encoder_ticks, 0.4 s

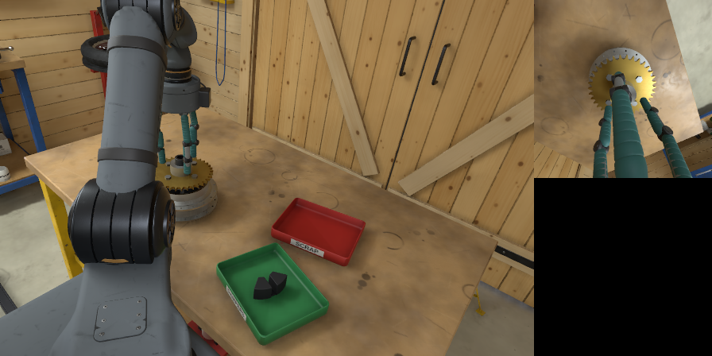R joints -55 12 33 83 -21 75 102, 448 408 987, 0 0 -100, -99 -17 0, 74. Torso joints 755. Camera -22 -221 1443, 67 51 -54, 65 -76 8
1418,2189,2424,2996,1808,2905,3208,74,755

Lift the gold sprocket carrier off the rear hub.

1414,2195,2431,3016,1820,2871,3218,74,755
